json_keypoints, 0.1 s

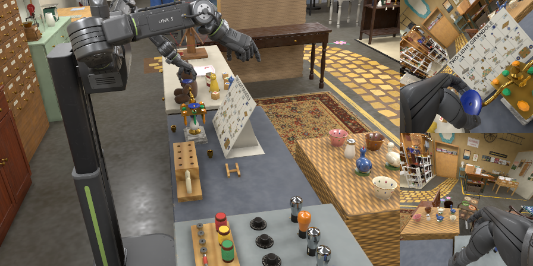R 503 -359 623, 21 44 -87, 90 -44 0, 53, tips 12 -5 104, 12 84 105, 5 37 62, -8 34 55, -18 33 50. L 362 471 277, -1 0 -100, -100 0 1, 50, tips 13 -7 104, 21 -70 105, 5 -71 105, -8 -35 47, -18 -35 42. Base. Camera 286 -1462 961, 6 89 -46, 99 -10 -7
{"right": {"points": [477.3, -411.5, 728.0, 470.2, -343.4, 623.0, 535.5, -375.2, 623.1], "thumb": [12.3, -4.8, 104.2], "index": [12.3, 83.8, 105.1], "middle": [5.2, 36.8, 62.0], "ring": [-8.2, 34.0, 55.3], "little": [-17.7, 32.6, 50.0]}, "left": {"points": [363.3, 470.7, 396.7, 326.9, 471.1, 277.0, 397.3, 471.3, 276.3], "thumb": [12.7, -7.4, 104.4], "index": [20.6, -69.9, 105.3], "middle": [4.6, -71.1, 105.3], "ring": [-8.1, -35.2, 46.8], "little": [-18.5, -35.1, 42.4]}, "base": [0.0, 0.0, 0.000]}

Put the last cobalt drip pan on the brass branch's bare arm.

{"right": {"points": [476.8, -411.5, 728.1, 469.7, -343.2, 623.2, 535.1, -375.0, 623.3], "thumb": [12.1, -5.3, 104.2], "index": [11.7, 83.0, 105.0], "middle": [5.2, 36.9, 61.2], "little": [-18.0, 33.1, 49.4]}, "left": {"points": [370.9, 472.8, 388.1, 343.2, 472.8, 268.0, 399.1, 472.8, 268.1], "thumb": [13.6, -23.0, 103.4], "index": [19.9, -62.1, 104.7], "middle": [4.5, -63.2, 104.3], "ring": [-8.2, -34.4, 47.4], "little": [-18.2, -35.1, 42.3]}, "base": [0.0, 0.2, 0.000]}
